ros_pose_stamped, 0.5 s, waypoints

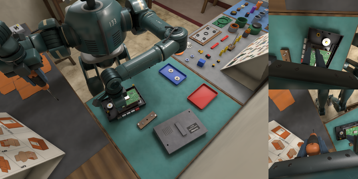R 291 -295 250, -3 0 -100, -3 100 0, 32. L 412 -46 57, 0 0 -100, -100 -8 0, 16. Base. Camera 756 -77 676, -53 18 -83, 39 92 -5
right_pose: {position: {x: 0.2909, y: -0.2951, z: 0.2499}, orientation: {x: 0.014, y: -1.000, z: 0.001, w: 0.014}}
right_gripper: {position: 0.0315}
left_pose: {position: {x: 0.4124, y: -0.0458, z: 0.0572}, orientation: {x: 0.734, y: -0.679, z: -0.001, w: 0.002}}
left_gripper: {position: 0.0162}
base: {forward: 0.0000, left: 0.0000, turn_left: 0.000}

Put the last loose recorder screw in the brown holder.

right_pose: {position: {x: 0.2908, y: -0.2951, z: 0.2501}, orientation: {x: 0.014, y: -1.000, z: 0.001, w: 0.014}}
right_gripper: {position: 0.0005}
left_pose: {position: {x: 0.4119, y: -0.0459, z: 0.0602}, orientation: {x: 0.734, y: -0.679, z: -0.001, w: 0.002}}
left_gripper: {position: 0.0000}
base: {forward: -0.0002, left: 0.0000, turn_left: 0.000}
